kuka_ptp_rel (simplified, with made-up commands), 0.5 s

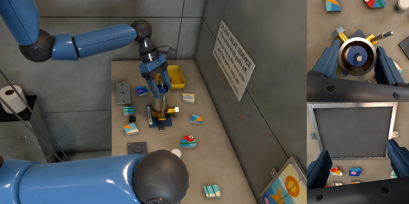R joints 24 -11 125 0 -114 -24, 328 -324 198, 0 0 -100, 0 100 0, 94. L joints 4 2 96 26 -82 121, 511 150 141, 28 -41 -87, -82 -57 0, 58. Torso joints 827. Base. Camera 253 -473 722, 25 68 -69, 96 -29 6

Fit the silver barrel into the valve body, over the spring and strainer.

R: PTP_REL {A1 -0.06, A2 0.07, A3 -0.08, A4 -0.02, A5 -0.02, A6 0.06}
L: PTP_REL {A1 -0.04, A2 0.19, A3 -1.28, A4 0.05, A5 0.92, A6 -0.43}
L: GRIP(72.6)
